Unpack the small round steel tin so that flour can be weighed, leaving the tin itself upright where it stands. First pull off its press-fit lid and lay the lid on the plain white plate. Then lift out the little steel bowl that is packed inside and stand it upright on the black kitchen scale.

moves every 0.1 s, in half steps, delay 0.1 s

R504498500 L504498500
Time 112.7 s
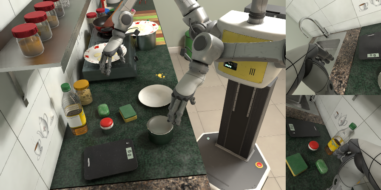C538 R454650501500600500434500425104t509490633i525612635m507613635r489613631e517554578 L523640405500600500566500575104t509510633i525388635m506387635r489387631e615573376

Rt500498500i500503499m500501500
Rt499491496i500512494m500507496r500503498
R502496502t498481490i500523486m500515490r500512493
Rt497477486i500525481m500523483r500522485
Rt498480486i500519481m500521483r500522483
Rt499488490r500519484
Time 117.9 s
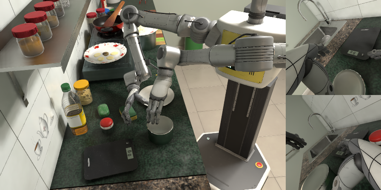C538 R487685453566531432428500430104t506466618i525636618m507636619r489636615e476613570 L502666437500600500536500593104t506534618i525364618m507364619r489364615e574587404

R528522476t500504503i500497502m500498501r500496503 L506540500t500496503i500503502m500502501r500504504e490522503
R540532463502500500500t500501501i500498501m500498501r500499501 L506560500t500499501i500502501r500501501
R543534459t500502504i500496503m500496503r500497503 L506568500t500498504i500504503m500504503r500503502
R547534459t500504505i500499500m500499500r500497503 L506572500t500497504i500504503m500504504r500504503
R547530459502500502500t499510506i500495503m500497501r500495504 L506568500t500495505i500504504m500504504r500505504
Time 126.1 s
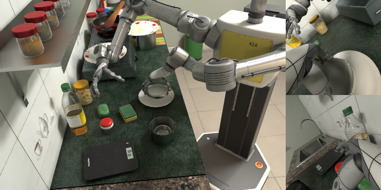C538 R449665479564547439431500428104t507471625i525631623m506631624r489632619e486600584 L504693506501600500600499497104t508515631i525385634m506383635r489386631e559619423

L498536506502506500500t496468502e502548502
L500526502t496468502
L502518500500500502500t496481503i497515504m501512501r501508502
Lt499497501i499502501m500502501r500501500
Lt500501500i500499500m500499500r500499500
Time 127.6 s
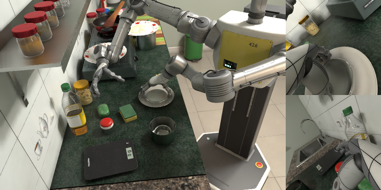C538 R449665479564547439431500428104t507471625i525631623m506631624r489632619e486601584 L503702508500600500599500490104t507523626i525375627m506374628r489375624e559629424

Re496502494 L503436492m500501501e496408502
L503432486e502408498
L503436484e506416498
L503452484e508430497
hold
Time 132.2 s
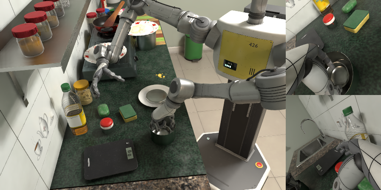C538 R449665479564547439431500428104t507471625i525631623m506631624r489632619e486600584 L509694436519598502598481510030t513481634i516417635m507453581r490456571e587603383

L504526500t500499500i500501500
L504516500500500502500t501496500i500505500
L506508502500500504500t501494500i500506500
L508502501500500506500t502491500i500509500
L510502501499500508500t502490500i500510500
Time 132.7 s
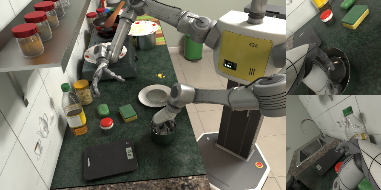C538 R449665479564547439431500428104t507471625i525631623m506631624r489632619e486600584 L509699436517599502598483510021t514475634i517423635m507453581r490456571e587609381

L510500501499500510500t501490500i500511500
L510502501499500510500t502491500i500505500
L508502501499500508500t500498500i500505500
L508502501499500508500t500498500i500504500
L508502499i500503499m500500499
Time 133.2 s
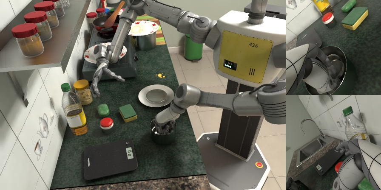C538 R449665479564547439431500428104t507471625i525631623m506631624r489632619e486600584 L510700436509600501599491511006t516465634i517434636m507453581r490456571e589614379

L508502499500500506500t500493499i501507498m500500498r500500498
Lt501488497i502511496m500500496r500500497
Lt501487496i502512496r500500497
Lt500490497m500500497r500500497
Lt500492497i501507498m500500497r500500497
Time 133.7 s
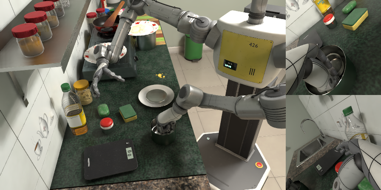C538 R449665479564547439431500428104t507471625i525631623m506631624r489632619e486600584 L511700436507600501599493511000t517458633i518442633m507453577r490456568e591615378

Lt500492497m500500497r500500497
L502496502t500491497i501508498m500500497r500500497
L504484502t500491497m500500497r500499497
L508470501t500491497m500500497r500499497
L510452499t500490497i501509497m500500497r500499497e504456502
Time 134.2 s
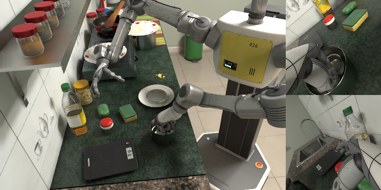C538 R449665479564547439431500428104t507471625i525631623m506631624r489632619e486600584 L511698437507600501599493510000t517458633i518443634m507453572r490455563e591613377

L510438499500500502500t500490497m500500497e508444501
L512424503499500510500t500490497i502510496m500500497r499499498
L514422503497500518500t500490497i502511496m500499498r499498499
L514430501497500520500t500490497m500499498
L510446499497500518500t500490497
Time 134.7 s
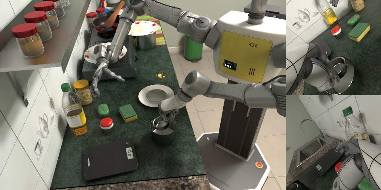C538 R449665479564547439431500428104t507471625i525631623m506631624r489632619e486601584 L513682437498600500599502511000t517457633i518443634m507452568r489454560e595604376

L506470500t500490496i502512495
L502488502500500504500t500489496
Lt500489496
Lt500489496
Lt500489496
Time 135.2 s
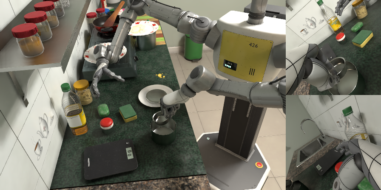C538 R449665479564547439431500428104t507471625i525631623m506631624r489632619e486601584 L513677437491600499599509511000t517457633i518443634m507451568r489453560e599603374

Lt500490496
Lt500490496
L504500500t500490496
Lt500489497
Lt500489497
Lt500489497
Lt500489496
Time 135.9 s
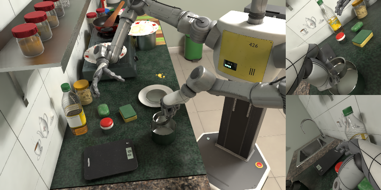C538 R449665479564547439431500428104t507471625i525631623m506631624r489632619e486601584 L514677437492600499599509510000t517457634i518443634m507451568r489453560e599603373

L494494494500500502500t500489496
L477488486500500504500t500489496
L456484475498498506500t500490496e490496507
L438484466499498510500t500490496e487498509
L423486457499498512500t500490496
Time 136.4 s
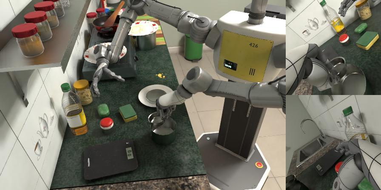C538 R449665479564547439431500428104t507471625i525631623m506631624r489632619e486601584 L505675432488599499599512511000t517457633i518443634m507451568r489453560e597603374

L414488452499500514500t500489496
L408494448497500514500t500489496
L406500446497498514500t500490496e469534516
L406506446499498514500t500490497e461540523
L406514446499498514500t500490497e463548523
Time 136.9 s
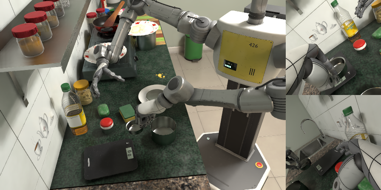C538 R449665479564547439431500428104t507471625i525631623m506631624r489632619e486601584 L483674421479598498597521512000t517457633i518443634m507451568r489453560e593607377

L408526448497498514500t500490497e458560529
L410536450497498516500t500489496e456570533
L419548455497500514500t500489496
L433558461499500512500t500490496
L450562471499498510500t500490497i502512495
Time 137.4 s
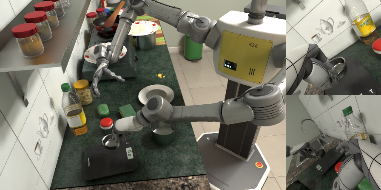C538 R449665479564547439431500428104t507471625i525631623m506631624r489632619e486600584 L459683408470595496595530512000t517457633i518443634m507451568r489453560e582620385

L469562480499498508500t500490497
L485552491t500490497
L496540494t500489496
L502524500t500489496
Lt500490496
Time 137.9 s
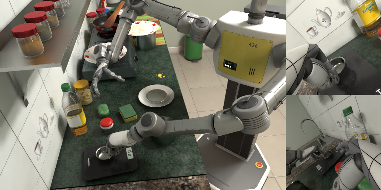C538 R449665479564547439431500428104t507471625i525631623m506631624r489632619e486600584 L452697405466594496593534512000t517457633i518443634m507451568r489453560e578637392

Lt500490496
L502502500t500490496
Lt500489496
Lt500495499i501506498
Lt500499500i500499500
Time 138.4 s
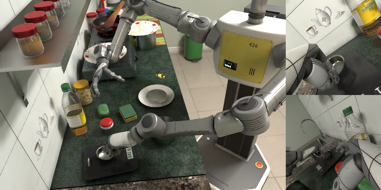C538 R449665479564547439431500428104t507471625i525631623m506631624r489632619e486600584 L452697405466594496593534512000t517458633i518444634m507451568r489453560e578638392

Lt500501500
Li500499500
Lt500501500i500499500
Lt500501500
Lt499505500i499495500m500500501
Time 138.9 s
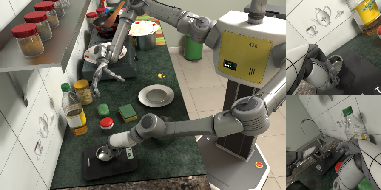C538 R449665479564547439431500428104t507471625i525631623m506631624r489632619e486600584 L452697405466594496593534513000t517459634i518441635m507451568r489453560e578638392

Lt499507500i499492500m500500502r500502505
Li499492501m500501508r500501505
Lm500501505r500501506
Lm500501507r501501506
Lt500501501m500500506
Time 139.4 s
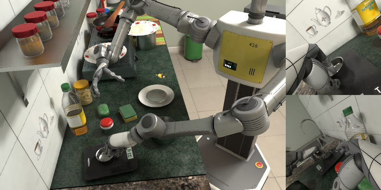C538 R449665479564547439431500428104t507471625i525631623m506631624r489632619e486600584 L452697405466594496593534513008t516466634i517432635m507453574r489455566e578638392

L506482502t500502501i500498500r500502504
L508456501r500501502e496460494
L518430503t499503500i499496500
L532412504t499506500i499494500
L553408506t499502500i499498500
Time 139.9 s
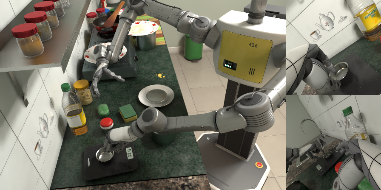C538 R448665479564547439431500428104t507471625i525631623m506631624r489632619e486600584 L454688405466594495593535513012t515469634i517430635m507452580r489457571e579631389

L571408509t500504500i500496500m500501501
L581422512t499506500i500494500e553426454
L581434512t498509500i500490500e551438460
L571452511t498511500i500489500e546454469
L559466508t498511500i500489500
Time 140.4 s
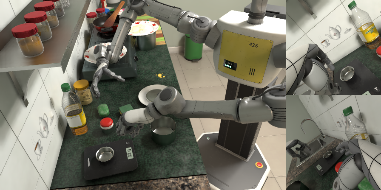C538 R449665479564547439431500428104t507471625i525631623m506631624r489632619e486600584 L473667408465594495593535513028t514480635i516418636m507453581r489457571e594612375

L538482505t498511499i500489500
L518490503t498511499i500489500
hold
hold
L504498500
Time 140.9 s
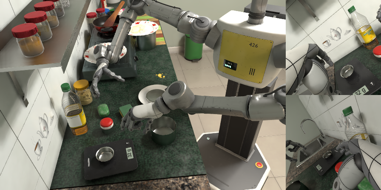C538 R449665479564547439431500428104t507471625i525631623m506631624r489632619e486600584 L478665408466594495593534513049t511494634i516404636m507453581r489457571e597610373

hold
hold
hold
hold
hold
hold
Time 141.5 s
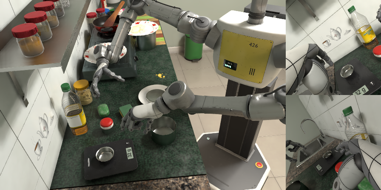C538 R449665479564547439431500428104t507471625i525631623m506631624r489632619e486600584 L478665408466594495593534513050t511494634i516404636m507453581r489457571e598610373

hold
hold
hold
hold
hold
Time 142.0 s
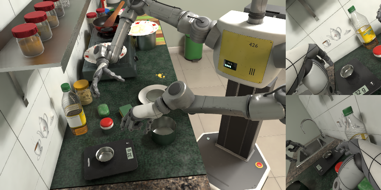C538 R449665479564547439431500428104t507471625i525631623m506631624r489632619e486600584 L478665408466594496593534513050t511494634i516404636m507453581r489457571e598610373

done
